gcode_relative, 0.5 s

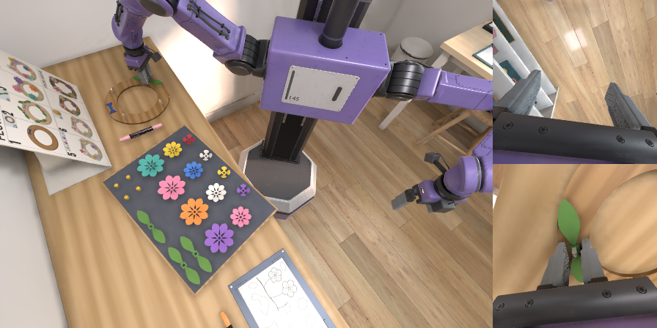R 23 -636 24, 0 0 -100, 100 -6 0, 22. L 402 328 90, 0 1 -100, -11 99 1, 94. Base. Camera 721 -151 739, -48 -3 -88, -17 98 6

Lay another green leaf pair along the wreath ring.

T1 G91 G1 X46.5 Y18.4 Z39.3 A-0.1 B0.0 C13.6 S21.7
